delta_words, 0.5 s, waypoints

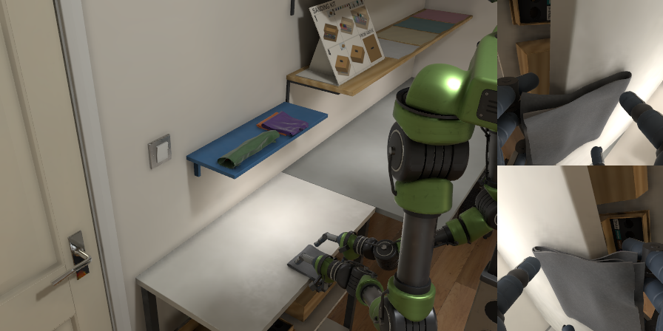R 270 1090 1285, -58 72 37, 45 67 -59, 78, tips 0 -48 146, 12 48 147, -12 47 147. L 204 1089 1201, -37 71 60, -64 -66 39, 78, tips 0 48 146, 12 -47 147, -12 -47 147. Camera 1093, 1 50 87, 100 -1 0

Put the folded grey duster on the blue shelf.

R right 9 up 12 near 8 close 19t500510500i500489500m500491500 L right 10 up 12 near 7 tipaway 0 close 17t500491500i500509500m500509500
